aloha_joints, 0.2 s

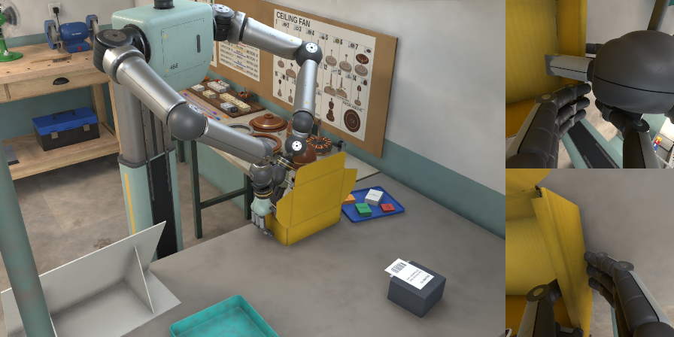R joints 70 10 -116 76 -50 -12 -95, 485 -9 824, 5 12 -99, -33 -94 -13, 4, tips 0 -21 144, 23 0 146, 0 1 146, -23 2 145. L joints 73 31 -117 90 -29 15 -140, 435 15 893, -19 -60 -78, -24 -74 62, 7, tips 0 17 145, 23 -7 143, 0 -7 143, -23 -12 145. Torso joints 902. Base. Camera 1298 -1147 1834, -53 69 -48, 79 61 0
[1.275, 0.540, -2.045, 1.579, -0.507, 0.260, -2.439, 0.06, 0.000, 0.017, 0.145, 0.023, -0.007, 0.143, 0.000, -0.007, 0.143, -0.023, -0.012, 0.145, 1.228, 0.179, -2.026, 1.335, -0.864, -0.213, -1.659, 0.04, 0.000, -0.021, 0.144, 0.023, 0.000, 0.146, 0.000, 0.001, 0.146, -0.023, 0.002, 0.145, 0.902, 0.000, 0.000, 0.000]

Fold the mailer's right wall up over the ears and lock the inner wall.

[1.263, 0.533, -2.050, 1.556, -0.503, 0.266, -2.446, 0.21, 0.000, 0.018, 0.145, 0.023, -0.028, 0.149, 0.000, -0.028, 0.149, -0.023, -0.020, 0.147, 1.234, 0.185, -2.022, 1.347, -0.864, -0.210, -1.657, 0.00, 0.000, -0.004, 0.136, 0.023, -0.008, 0.142, 0.000, -0.009, 0.140, -0.023, -0.007, 0.141, 0.901, 0.000, 0.000, 0.000]
